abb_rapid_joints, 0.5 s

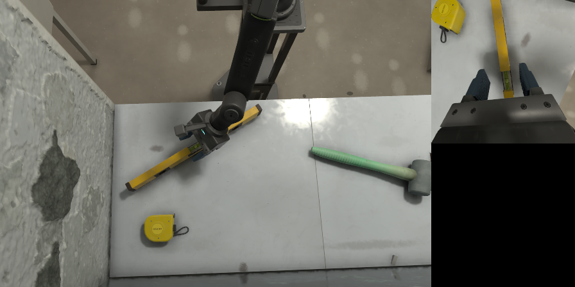R joints 22 31 117 -95 24 -54, 454 -259 80, 33 -57 -76, -86 -50 0, 58. Camera 629 -213 943, -20 2 -98, 4 100 1
MoveAbsJ [22.2,31.0,117.0,-95.5,23.7,-53.8], vmax, fine, tool0;
g_MoveTo 57.7;

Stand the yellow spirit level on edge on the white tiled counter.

MoveAbsJ [23.3,33.6,117.2,-100.9,22.8,-48.5], vmax, fine, tool0;
